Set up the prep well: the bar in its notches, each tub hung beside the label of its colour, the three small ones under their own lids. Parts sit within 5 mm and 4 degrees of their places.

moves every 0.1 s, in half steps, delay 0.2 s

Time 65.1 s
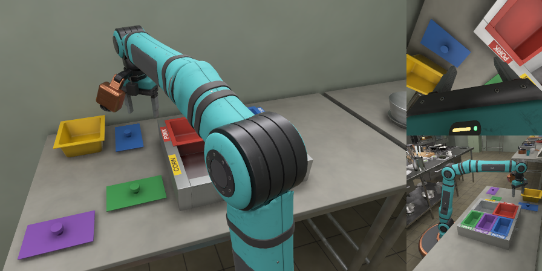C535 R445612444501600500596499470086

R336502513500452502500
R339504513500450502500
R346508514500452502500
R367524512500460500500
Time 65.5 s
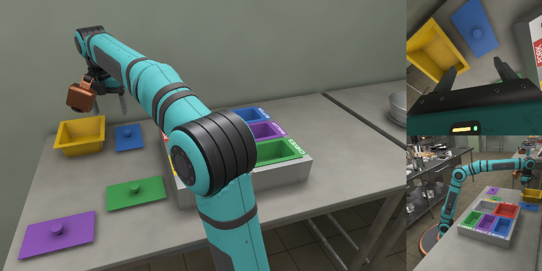C535 R417613446500600500600500499086

R396540510500468500500
R434552505500480502500
R467552502501488502500
R488542499
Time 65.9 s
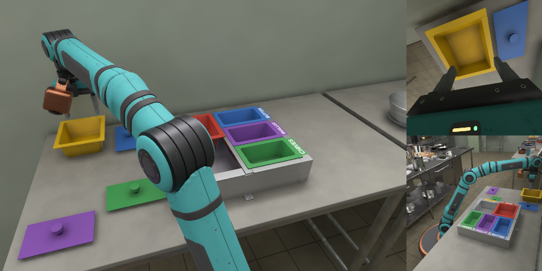C535 R393617449501600500597499524086

R498530499
R501520498
R502512501
R502504499
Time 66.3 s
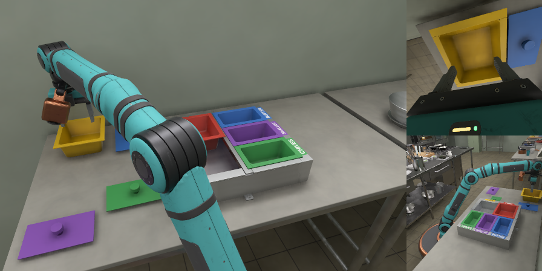C535 R389625449500600500596500529086

hold
hold
hold
hold
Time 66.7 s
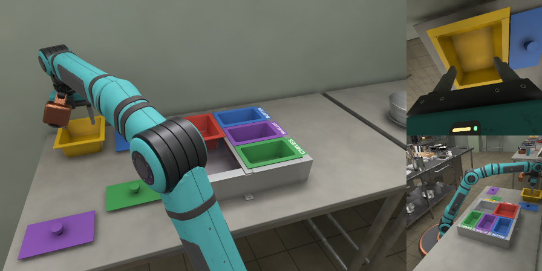C535 R389627449500600501596500529086

hold
R504498499
R506498502
hold
R504496499
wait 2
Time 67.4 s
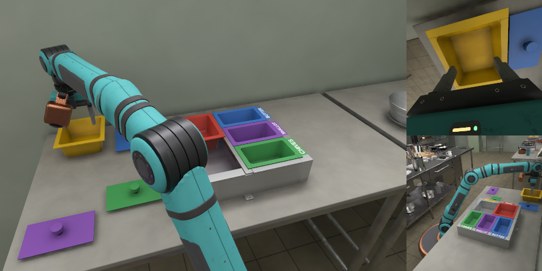C535 R389627449500600500596500529086

R502508499
R504522501
R504540501
R504548501
R502548499
R502540499
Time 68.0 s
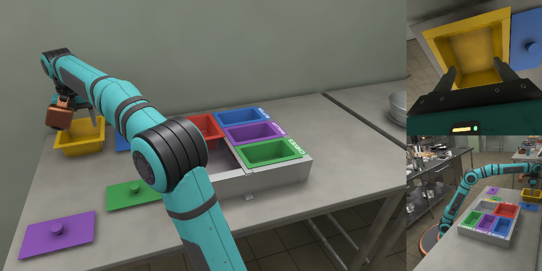C535 R389629450500600500596500529086

R502528499
R502518499
R502510499
R502506499500500500524
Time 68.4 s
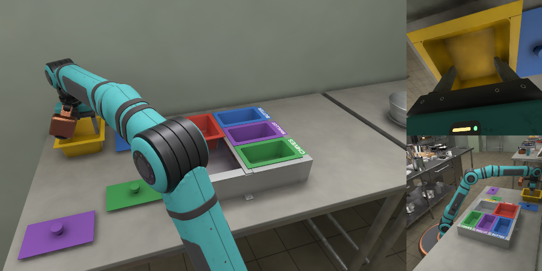C535 R389638450500600500596500529086

hold
R502496499
R502496499
hold
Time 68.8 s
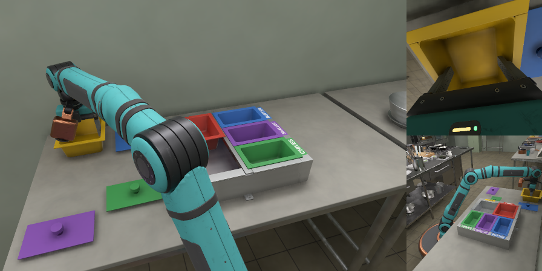C535 R389640450500600501596500529103

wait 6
R502482499
R502462499
R502430499
R502402499
R506376495500502500500
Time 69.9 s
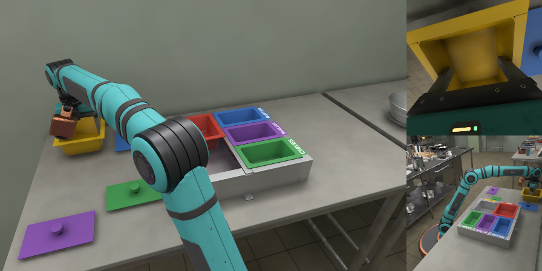C535 R390637450500600500596500529103

R512366493500506500500
R533378487500512500500
R557404477500520500500
R587438463500532500500
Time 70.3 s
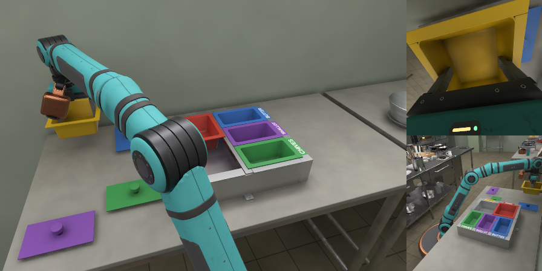C535 R390617449500600500596500527103

R612464452500544500500
R632482445500552500500
R646492440500556500500
R650496437500558500500
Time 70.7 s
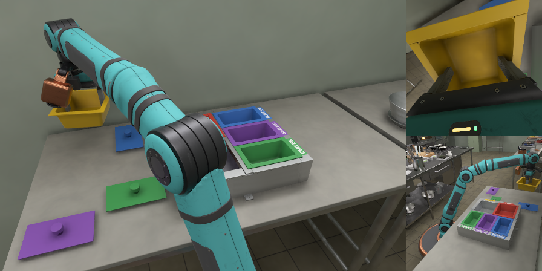C535 R405607443500600500600500507103

R651496438500558500500
R651496437500558500500
R650496437500558500500
R650496437500558500500
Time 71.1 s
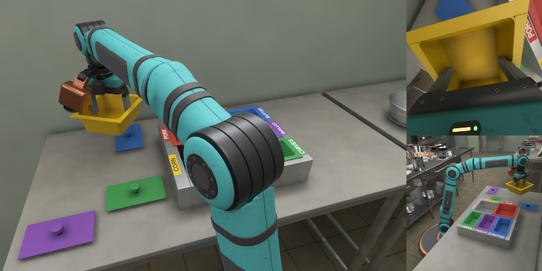C535 R430607433500600500596500473103

R649496437500558500500
R650496437500558500500
R651496436500558500500
R651496436500558500500
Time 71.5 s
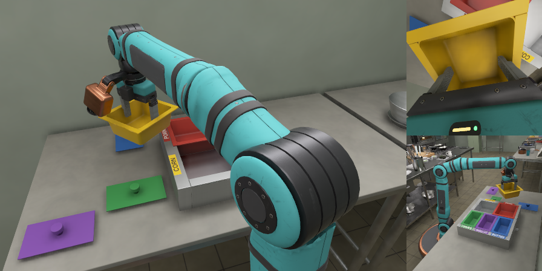C535 R455607423500600500581500442103

R650496438500558500500
R644498439499558499500
R637498441498554499500
R620506448498546499500
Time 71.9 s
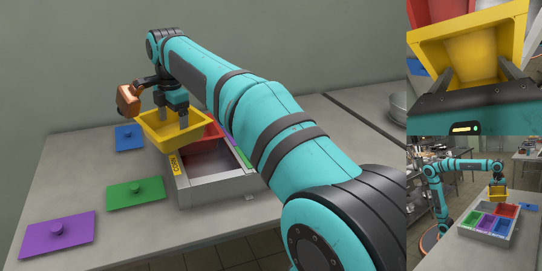C535 R477607414499600500560501420103

R599516457501538498500
R567528472501526498500
R538534484501516498500
R517532493
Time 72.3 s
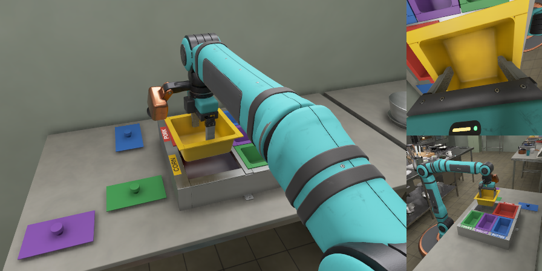C535 R500609404499600500533500405103

R507526496
R502516499
R501510498
hold
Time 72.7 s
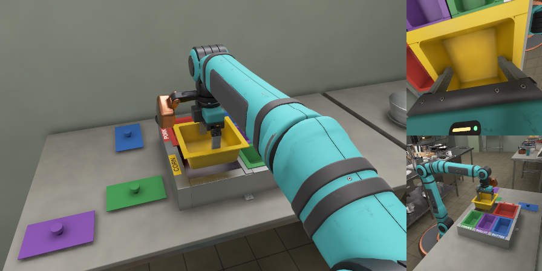C535 R503615403500600500528500404103

hold
R501498498
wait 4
R499498498
hold
hold
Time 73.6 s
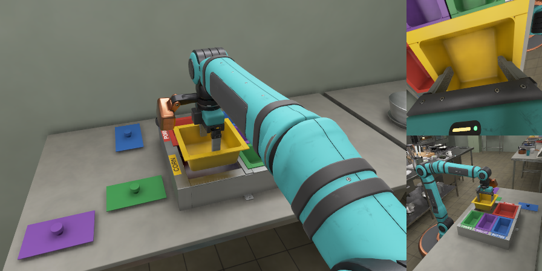C535 R503616403500600500528500404103

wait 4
R499510498
R499528496500498500500
R499552496
R499568498
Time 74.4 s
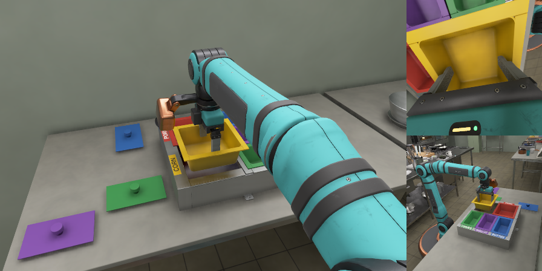C535 R503616403500600500528500404103

R501568498
R501558498
R501540498
R501528498
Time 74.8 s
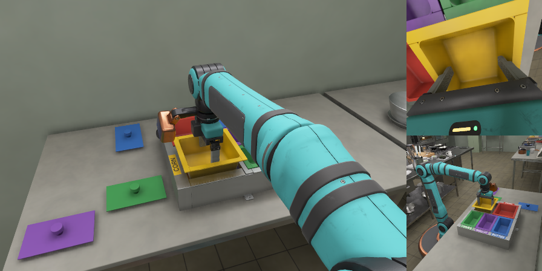C535 R503627403500600500529500404103

R501516498
R501510498
hold
R501500498
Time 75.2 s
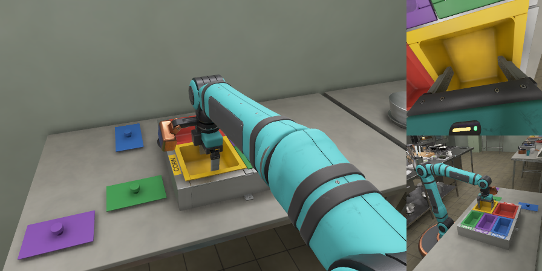C535 R503633403500600500529500404103

hold
hold
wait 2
R501498498499500502490
R501498498499500502490
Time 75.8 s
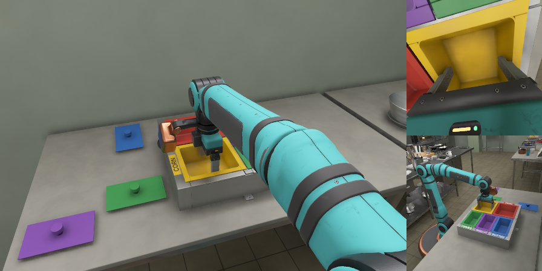C535 R503634403500600500529500404103

R501498498500500500493
hold
hold
hold
